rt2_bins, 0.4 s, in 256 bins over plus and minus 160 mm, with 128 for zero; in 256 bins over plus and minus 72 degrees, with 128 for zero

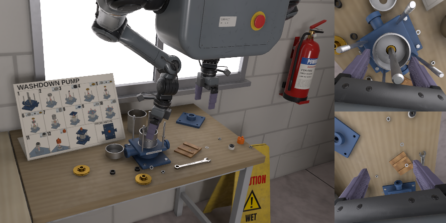R 362 -273 986, 0 -1 -100, -100 0 0, 94. L 342 -16 898, 14 16 -98, 77 -64 0, 83. Base. Camera -747 577 1570, 78 -47 -42, -48 -87 9

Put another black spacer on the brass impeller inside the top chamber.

0 128 128 128 128 128 128 0 128 129 151 128 128 128 30 128 128 128
